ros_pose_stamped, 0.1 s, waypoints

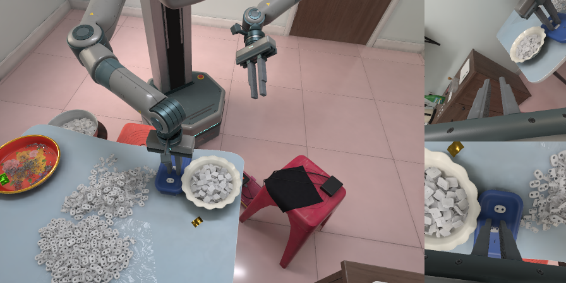R 720 -470 35, 0 0 -100, -71 -70 0, 18. L 732 -157 218, 77 -50 -40, -61 -40 -68, 20. Camera 1125 -659 775, -46 39 -80, 59 80 5
right_pose: {position: {x: 0.7202, y: -0.4696, z: 0.0350}, orientation: {x: 0.923, y: -0.385, z: 0.000, w: 0.001}}
right_gripper: {position: 0.0179}
left_pose: {position: {x: 0.7325, y: -0.1569, z: 0.2184}, orientation: {x: -0.634, y: 0.545, z: -0.543, w: 0.071}}
left_gripper: {position: 0.0202}

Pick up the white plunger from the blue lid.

right_pose: {position: {x: 0.7202, y: -0.4700, z: 0.0349}, orientation: {x: 0.923, y: -0.384, z: -0.002, w: 0.002}}
right_gripper: {position: 0.0003}
left_pose: {position: {x: 0.7332, y: -0.1576, z: 0.2184}, orientation: {x: -0.636, y: 0.543, z: -0.543, w: 0.071}}
